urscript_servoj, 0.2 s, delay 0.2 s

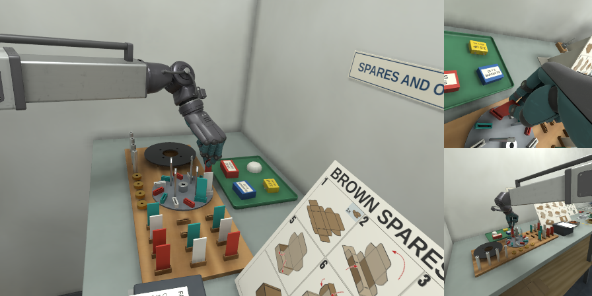R joints -8 86 215 -35 -77 78, 796 3 955, -1 2 -100, 42 -90 -3, 0, tips 14 41 123, 23 55 121, 5 53 123, -8 29 64, -17 31 56. Torso joints 705. Base. Camera 439 -605 1335, 49 76 -43, 86 -50 9
servoj([-0.1319, 1.5034, 0.215, -0.6042, -1.3388, 1.3570])
rq_move(255)
set_thumb([0.014, 0.041, 0.123])
set_index([0.023, 0.055, 0.121])
set_middle([0.005, 0.053, 0.123])
set_ring([-0.008, 0.029, 0.064])
set_little([-0.017, 0.031, 0.056])
set_torso([0.705])
set_base([0.000, 0.000, 0.0000])

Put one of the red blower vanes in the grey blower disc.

servoj([-0.1313, 1.4879, 0.212, -0.6012, -1.3059, 1.3455])
set_thumb([0.015, 0.054, 0.117])
set_index([0.022, 0.050, 0.120])
set_middle([0.005, 0.045, 0.119])
set_ring([-0.009, 0.029, 0.063])
set_little([-0.017, 0.031, 0.058])
